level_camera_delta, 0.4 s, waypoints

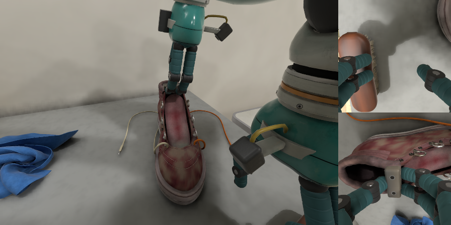R 10 109 315, -16 98 14, 12 16 -98, 12, tips 0 -16 145, 12 14 146, -12 13 146. L 127 206 116, 0 100 0, -36 0 93, 56, tips 0 38 145, 12 -37 146, -12 -35 146. Base. Head -12 30. Camera 1058, 0 49 87, 100 0 0

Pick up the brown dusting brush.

R501503498500500500488t500533480i500477489m500476488 L518501483500496500503t500500500i500499500m500495501 B500500500
